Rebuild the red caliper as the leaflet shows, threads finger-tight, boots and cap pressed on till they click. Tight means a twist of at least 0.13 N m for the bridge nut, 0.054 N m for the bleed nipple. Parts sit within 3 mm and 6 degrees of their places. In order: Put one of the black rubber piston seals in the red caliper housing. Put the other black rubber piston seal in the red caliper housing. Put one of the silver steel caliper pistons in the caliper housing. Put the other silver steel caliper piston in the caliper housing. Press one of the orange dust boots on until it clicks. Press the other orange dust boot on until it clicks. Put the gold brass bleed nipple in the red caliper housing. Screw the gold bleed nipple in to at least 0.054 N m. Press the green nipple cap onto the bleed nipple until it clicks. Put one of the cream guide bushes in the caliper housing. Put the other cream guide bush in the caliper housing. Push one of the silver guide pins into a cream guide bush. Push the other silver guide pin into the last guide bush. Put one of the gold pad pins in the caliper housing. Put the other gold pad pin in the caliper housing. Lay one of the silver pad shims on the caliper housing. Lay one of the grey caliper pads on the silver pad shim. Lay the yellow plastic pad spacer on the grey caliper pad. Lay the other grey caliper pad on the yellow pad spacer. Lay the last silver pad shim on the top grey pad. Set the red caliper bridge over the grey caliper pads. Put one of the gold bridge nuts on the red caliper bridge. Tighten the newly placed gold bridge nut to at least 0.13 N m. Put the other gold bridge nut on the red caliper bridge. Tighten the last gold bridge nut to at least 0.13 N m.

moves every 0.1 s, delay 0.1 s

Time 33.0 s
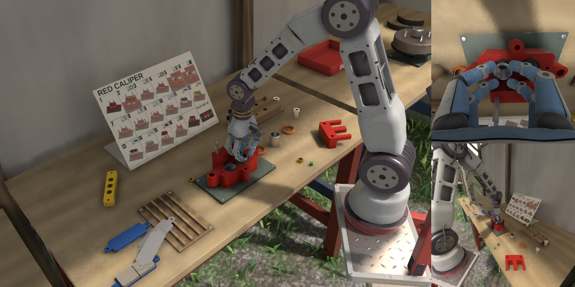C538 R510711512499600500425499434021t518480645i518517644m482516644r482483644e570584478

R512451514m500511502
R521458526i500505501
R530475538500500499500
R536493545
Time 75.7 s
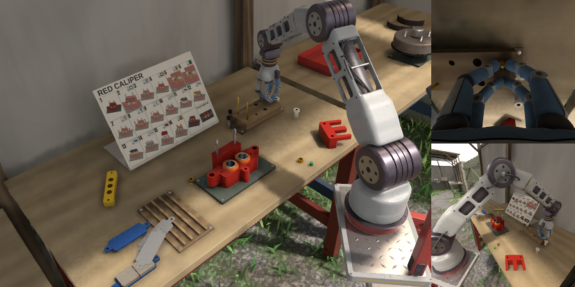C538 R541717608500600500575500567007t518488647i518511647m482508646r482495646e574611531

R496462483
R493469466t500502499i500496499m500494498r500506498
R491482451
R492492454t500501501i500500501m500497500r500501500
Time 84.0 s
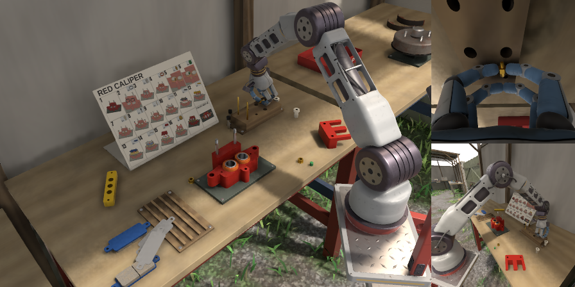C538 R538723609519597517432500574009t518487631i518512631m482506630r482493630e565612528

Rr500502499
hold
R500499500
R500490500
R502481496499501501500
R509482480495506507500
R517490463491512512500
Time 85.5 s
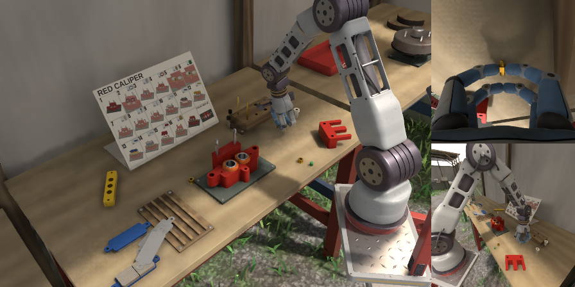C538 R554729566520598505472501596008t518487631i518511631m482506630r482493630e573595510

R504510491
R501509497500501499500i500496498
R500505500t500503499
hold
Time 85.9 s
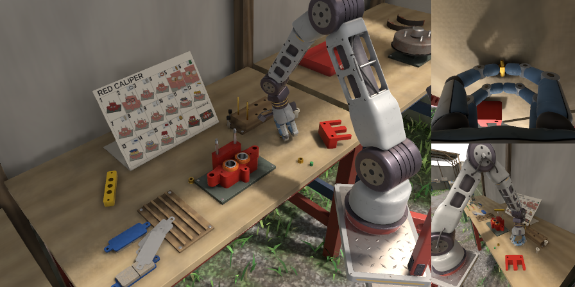C538 R556733561525597506478500598007t518488630i518511631m482506630r482493630e570596510

hold
Rt500501500i500498500m500499500r500501500
R500500501t500500499i500499500m500499500r500501500
Rt500499500i500501500m500501500r500499500
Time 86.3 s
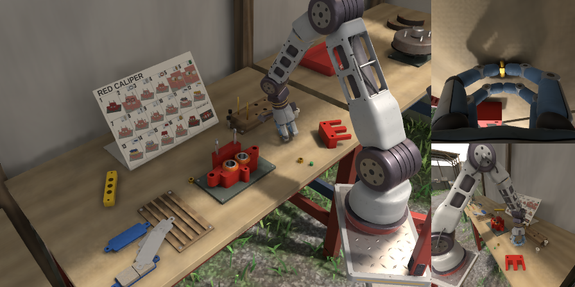C538 R556733561525597506478500598007t518488630i518511630m482506631r482493630e570596510

Rt500499500
Rt500499500i500502500m500501499r500498499
Rt500498500i500502500m500502500
Rt500494500i500505500m500505500r500495500
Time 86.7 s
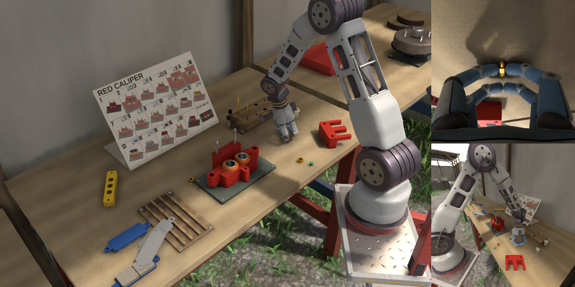C538 R556733561525597506478500598010t518486630i518512630m482508630r482492630e570596510

Rt500491500i500508500m500512500r500489500
Rt500494500m500511500
Rt500499500r500492500
hold
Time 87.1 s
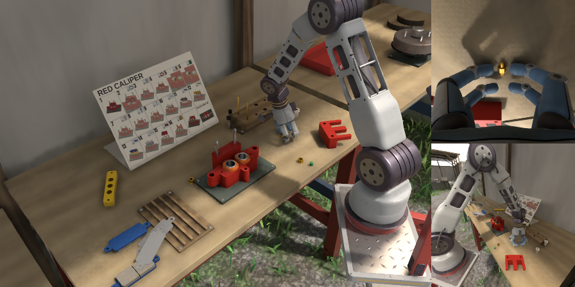C538 R556733561525597506478500598025t518478630i518519630m482518630r482482630e570596510

R500495500
R500487499
R499481499502500494500
R498479499504500484500
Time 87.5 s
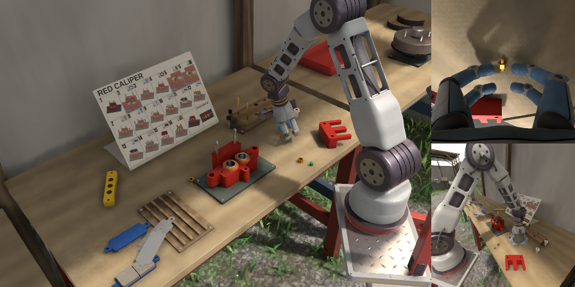C538 R556730561526596506478500598024t518480630i518520630m482520630r482480630e571595509

R496485498506501476500
R496494498508501471500
R496501499507500473500
R498503500505500481500
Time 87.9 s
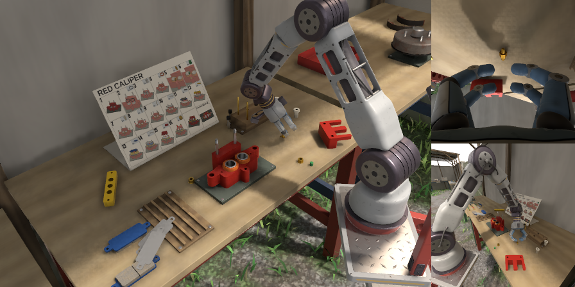C538 R556724560559580513479500598024t518480630i518520630m482520630r482480630e561599508

R499503500503501489500
hold
hold
R501501500
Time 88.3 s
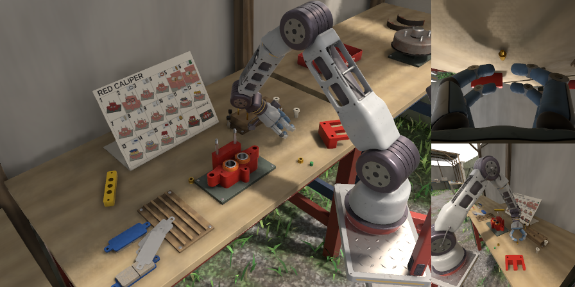C538 R555725561569571515479500598024t518480630i518520630m482520630r482480630e553605510

R500507500
R500513500
R500516500
R500514500
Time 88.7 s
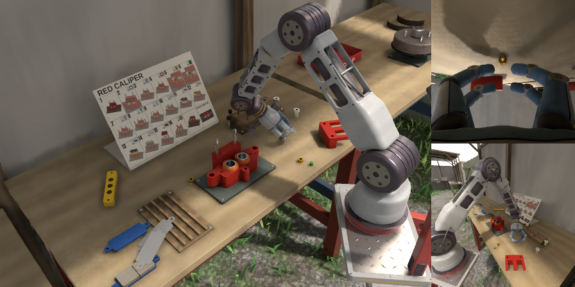C538 R556728561569571515479500598024t518480630i518520630m482520630r482480630e551607511

R500508500
hold
Rt500500501
Ri500500501
Rt500502501i500499501m500498500r500501500
Rt500505500i500496500m500495500r500504500
Ri500495500
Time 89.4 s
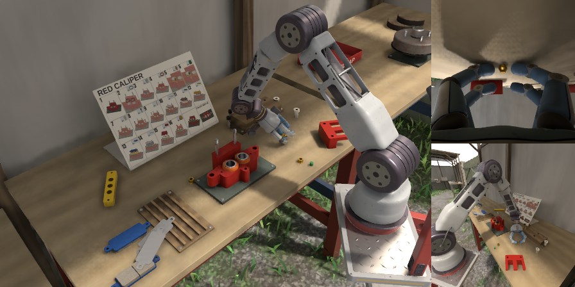C538 R556731561569571515479500598023t518480630i518520630m482520630r482480630e550609513

Rt500504500i500495500m500495500r500504500
Ri500496500m500495500r500504500
Rt500502500i500496500m500495500r500504500
Rt500503500i500496500m500495500r500504500
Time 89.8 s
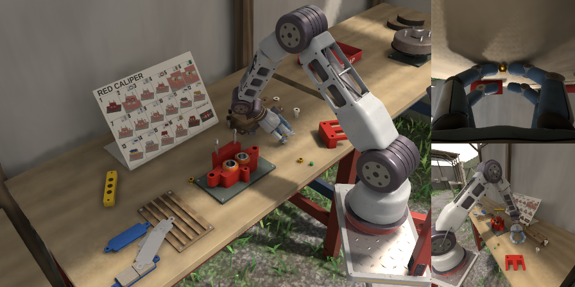C538 R556731561569571515479500598014t518485630i518515630m482514630r482484630e550609513

Ri500496500m500495500r500504500
Rt500498500i500501500m500495500r500504500
Ri500501500m500495500r500504500
Rm500496500r500504500
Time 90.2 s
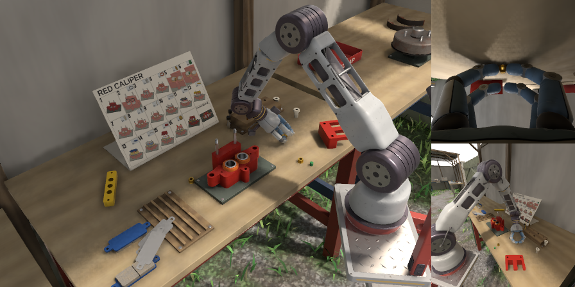C538 R556731561569571515479500598010t518487630i518513630m482508631r482489630e550609513

Rr500505501
hold
Rt500503500i500498499m500497498r500502498
Rt500504500i500496499m500494497r500504497
hold
Rt500503499i500496498
Ri500495498
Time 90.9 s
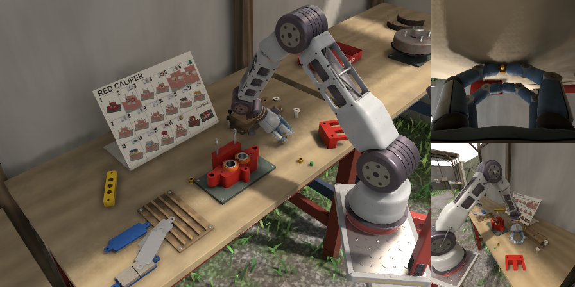C538 R556731561569571515479500598010t518487630i518513630m482505631r482493631e550609513

Rt500503499
R500500500500500501500t500502500i500497499m500496498r500503498
R501498501498500507500
R503496501497500513500
R504495501496500516500t500502499
R503496500495500517500
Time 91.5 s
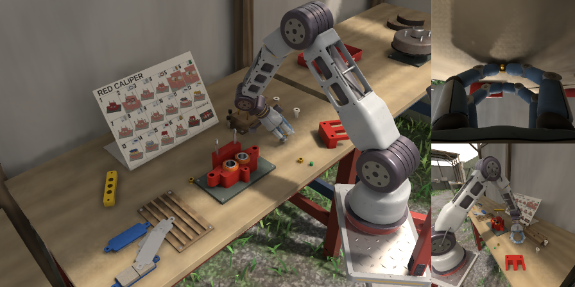C538 R556731561562578513479500598009t518487631i518512630m482505631r482492631e555605512

R503497501495500517500
R503499501496500517500
R504500501496500517500
R503500501496500517500
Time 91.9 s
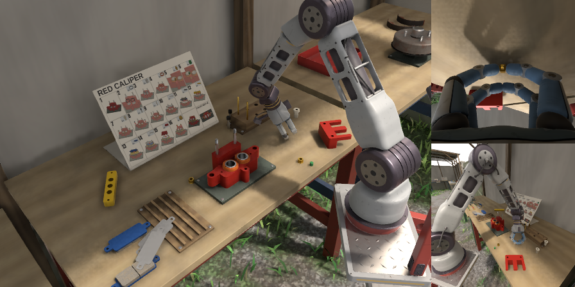C538 R557730561540591508479500598009t518487631i518512630m482505631r482492631e566598509

R503500501496500517500
R503500501495500517500
R503500501495500518500
R503501501496500516500
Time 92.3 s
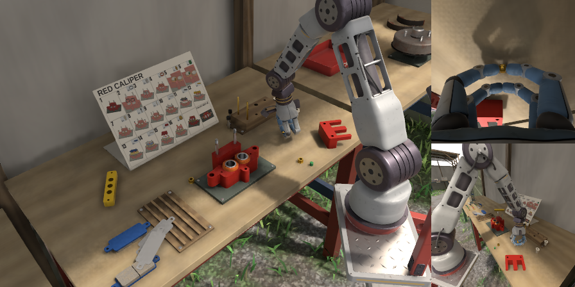C538 R557730561516599503479500598009t518487631i518512630m482505631r482492631e576593509

R502497501498500510500
R501493501
R500492500
R500493500
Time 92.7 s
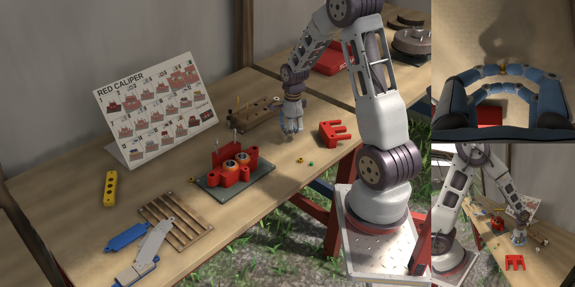C538 R557729561500600500479500598009t518487631i518512630m482505631r482492631e581591508

hold
R500498500
hold
hold
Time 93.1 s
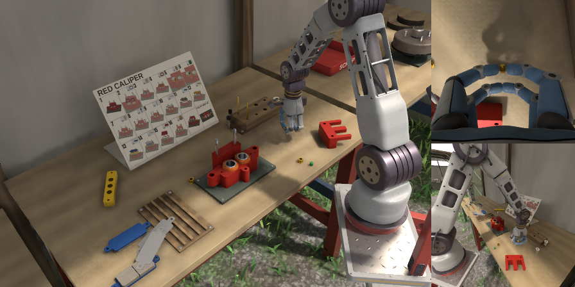C538 R558727561500600500479500598009t518487631i518512630m482505631r482492631e582591507

hold
R500497500
R501492500e502492500
R501487500e502486501
R501482500e503482501
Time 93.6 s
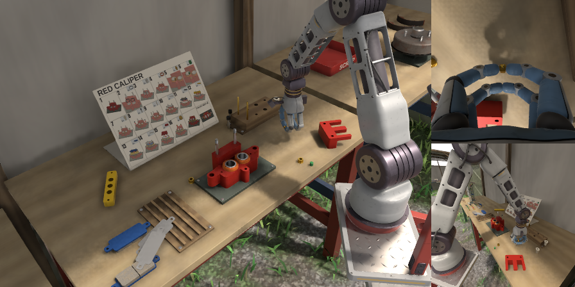C538 R558725561500600500479500598009t518487631i518512630m482505631r482492631e582589506

R500478500e504480498
R501474500e506478496
R501476500e506479497
R501480499e504481500
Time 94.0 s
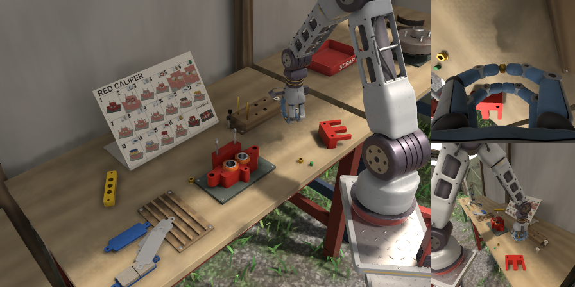C538 R558715561500600500479500598009t518487631i518512630m482505631r482492631e584581506

R501480499e505481500
R501480500e505481500
R500479500e505481500
R500481500e505481501
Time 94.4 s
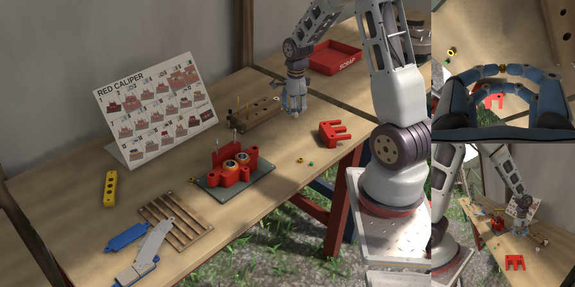C538 R559706561500600500479500598009t518487631i518512630m482505631r482492631e586572505

R500479500e505481501
R500479500e506481500
R501479500e506481500
R500480500e506482500
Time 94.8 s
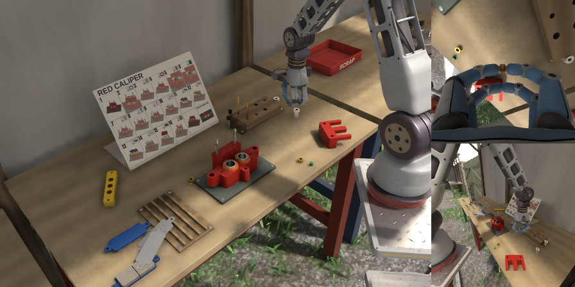C538 R559697561500600500479500598009t518487631i518512630m482505631r482492631e589564505

R500479500e506482500
R500480500e506482501
R500479500e507482501
R499479500e507482500
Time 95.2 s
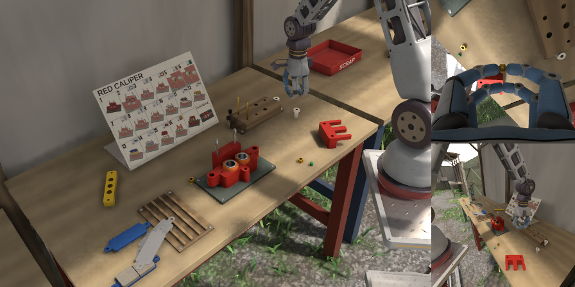C538 R559688561500600500479500598009t518487631i518512630m482505631r482492631e591556506

R499479500e507483500
R499481500e507484501
R498484500e506486503
R498489500e504490503
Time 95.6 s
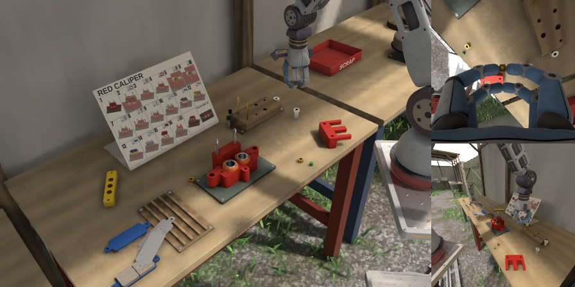C538 R558679561501600500479500598009t518487631i518512630m482505631r482492631e594549506

R497495500e501495502
hold
hold
hold
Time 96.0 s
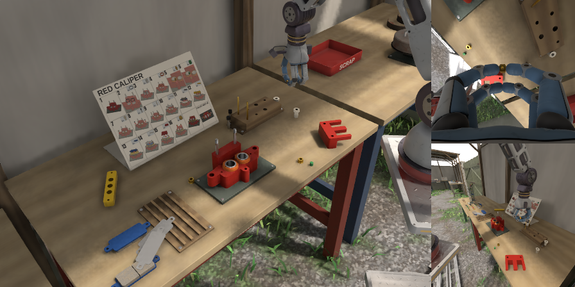C538 R557677561500600500479500598009t518487631i518512630m482505631r482492631e595547507

hold
R497495495500502500500
R492491488500504500500
R484492474500509501500
R477497462500513501500
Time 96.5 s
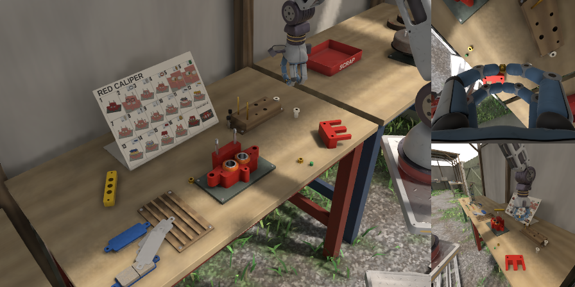C538 R556675559500600500482500598009t518487631i518512630m482505631r482492631e595545505

R472501454500516501500
R469503450500518501500
R469509449501518504500
R471516450503517508500
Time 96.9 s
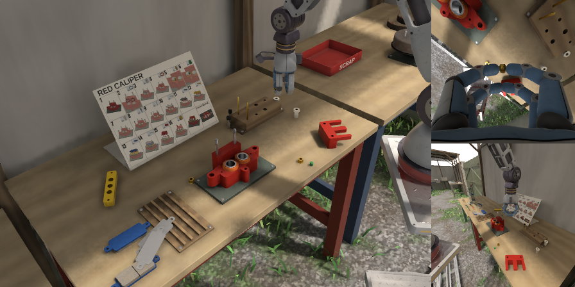C538 R543675541499600501505499600009t518487631i518512630m482505631r482492631e590543495

R473524454504516513500
R475530457505515516500
R481530466505512516500t500503498i500497500m500495498r500504498
R487526476504508514500t500504498r500505498
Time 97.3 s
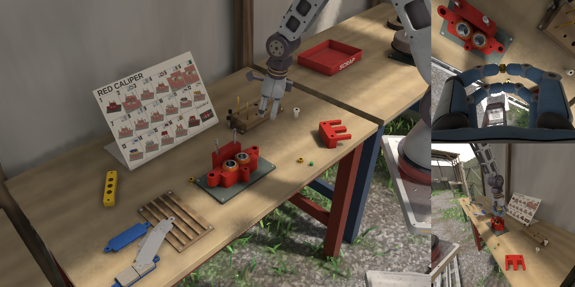C538 R530685521484598510529495596009t518487631i518512630m482505631r482492631e582543487

R493516487503504510500t500504497i500496499m500495497
R496509492502502505500t500502499i500495497
R495508491501502505500i500495497m500495498
R493514488502504508500
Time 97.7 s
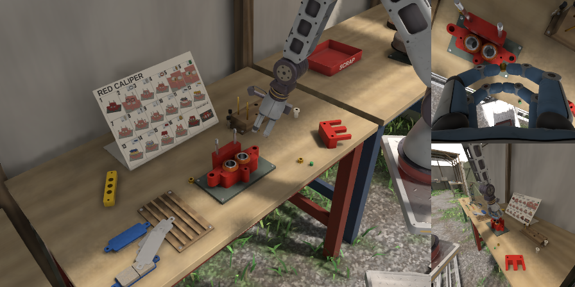C538 R526693515471594517538495593008t518488630i518512631m482504631r482492631e576546486

R488527479504506514500
R484540472505508520500
R484543470505508522500
R486539473504507521500
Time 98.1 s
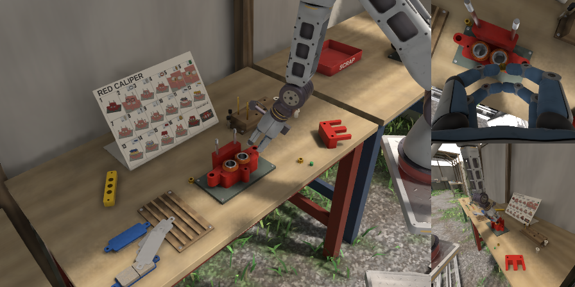C538 R520704507456586525546498589008t518488630i518512631m482504631r482492631e562556484

R490530480503504516500
R494521487502502510500m500495497
R497511494501501506500t500502499
hold
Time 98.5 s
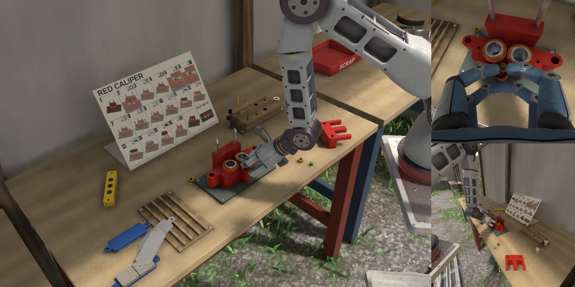C538 R515716498440572533552504585008t518488630i518512631m482504631r482492631e544577480

hold
hold
R501502499503500498500
R503503498505500497500
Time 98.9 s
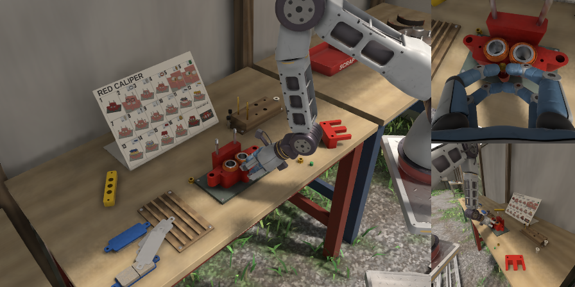C538 R514717498438571534552505585008t518488631i518512631m482504631r482492631e542579479

hold
R501501500501500499500
R500502500
R499505500
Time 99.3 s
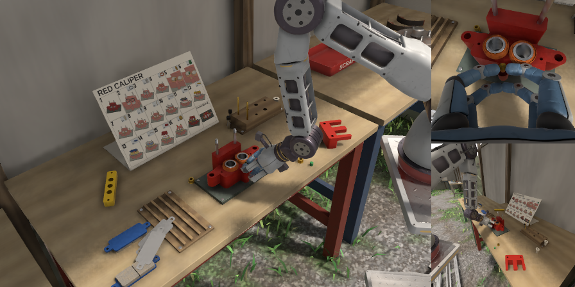C538 R515718498440571537552500585008t518488631i518512631m482504631r482492631e541580477

R500506500
R500505500
R500503500
hold
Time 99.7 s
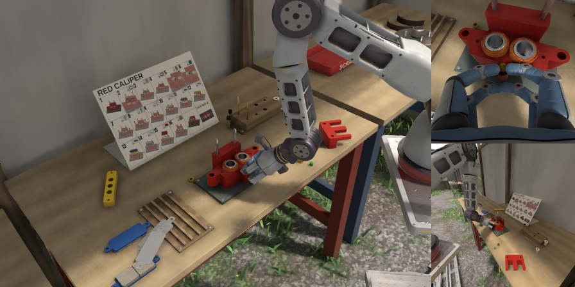C538 R515720498440571537552500585008t518488631i518512631m482504631r482492631e540582477

hold
R500498500
R500495500
R500493500t500503499
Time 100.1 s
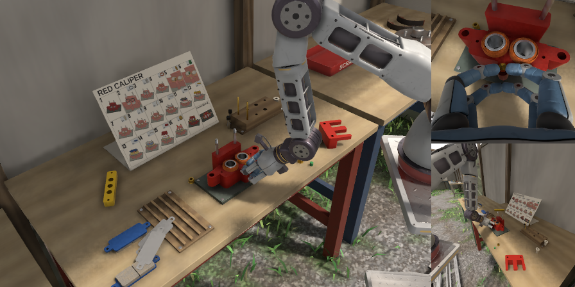C538 R515720498440571537552500585008t518488631i518512631m482504631r482492631e540582477

R500492500i500495497r500506497
Ri500498499m500496497
Rt500501500i500498500
Rr500506497
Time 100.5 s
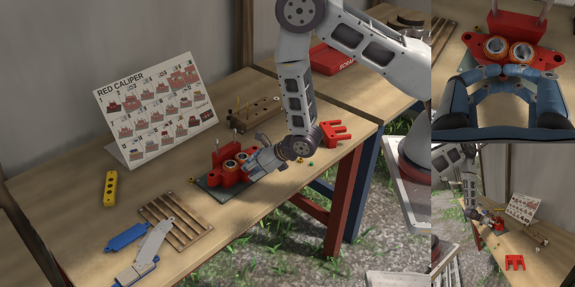C538 R515718498440571537552500585001t518491630i518507628m482504631r482493631e542579477

Rm500495497r500506497
Rt500501499
R500498500r500507497
R500491500
R500485500t500501500m500496497r500506497
R500483500i500499500
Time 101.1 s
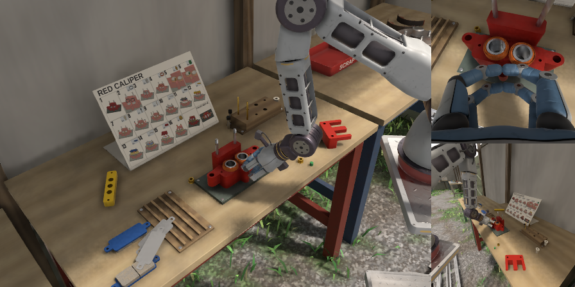C538 R515716498440571537552500585000t518491629i518506629m482505631r482493631e543577476

R500486500r500505497
R500492500m500496497
hold
hold
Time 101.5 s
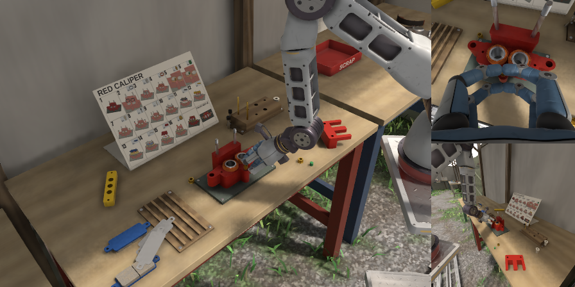C538 R515710498440571537552500585000t518492629i518506629m482505631r482493631e546571476

R493486501501500503500r500504498
R485472503501500506500
R482466504501500508500m500497498
R482466504502500508500
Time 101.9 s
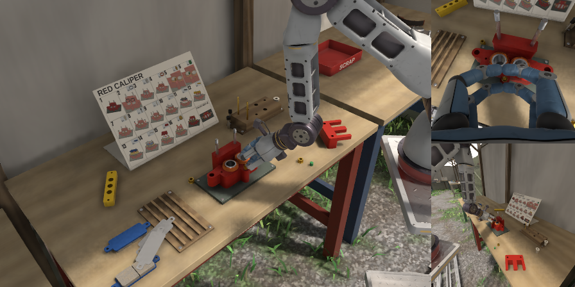C538 R512704498437568538552501585000t518492629i518506629m482505631r482493631e549567475

R483465503502500508500r500503498
R487469502501500506500
R500492498497500498500
R514516492494500489500
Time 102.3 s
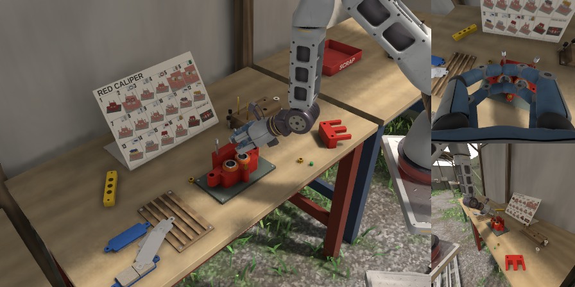C538 R505690500431560539552505585000t518492629i518506629m482506631r482493630e557558473

R521526489492500485500r500503498
R524526487492500484500
R526524487492500483500m500497498
R527522486492500483500
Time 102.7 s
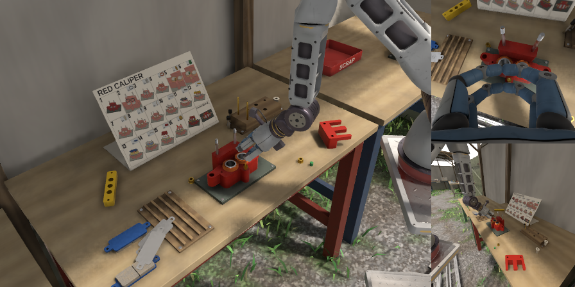C538 R513699495443576532553504585000t518492629i518506629m482506631r482493630e558557473

R528519486491500484500m500498498r500502498
R529517485491500484500
R530515485492500483500m500498498
R531513484492500483500
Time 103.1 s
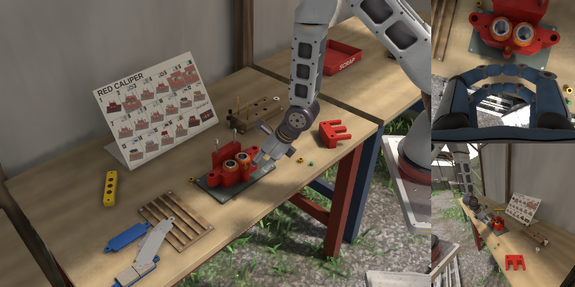C538 R525708488463591521554503584000t518492629i518506629m482506630r482493630e558557473

R532511484491500484500
R532508484491500484500
R532505484492500483500
R533503483492500483500
